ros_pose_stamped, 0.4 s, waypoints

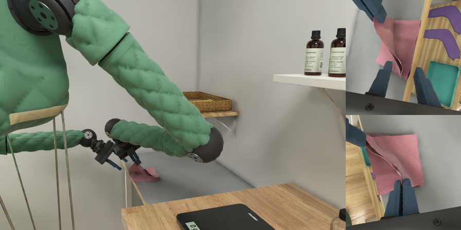R 613 47 889, 54 -8 -84, 71 -48 51, 2. L 613 150 855, 41 -69 -60, -53 35 -77, 37. Base. Camera -360 -895 1360, 78 60 -18, 61 -80 0
right_pose: {position: {x: 0.6125, y: 0.0472, z: 0.8891}, orientation: {x: 0.831, y: 0.476, z: 0.225, w: 0.177}}
right_gripper: {position: 0.0021}
left_pose: {position: {x: 0.6127, y: 0.1495, z: 0.8551}, orientation: {x: -0.353, y: 0.820, z: -0.446, w: 0.057}}
left_gripper: {position: 0.0368}
base: {forward: 0.0000, left: 0.0000, turn_left: 0.000}

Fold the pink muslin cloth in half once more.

right_pose: {position: {x: 0.6147, y: 0.0471, z: 0.8917}, orientation: {x: 0.832, y: 0.477, z: 0.224, w: 0.175}}
right_gripper: {position: 0.0000}
left_pose: {position: {x: 0.6139, y: 0.1478, z: 0.8543}, orientation: {x: -0.354, y: 0.821, z: -0.445, w: 0.056}}
base: {forward: -0.0001, left: -0.0001, turn_left: 0.000}
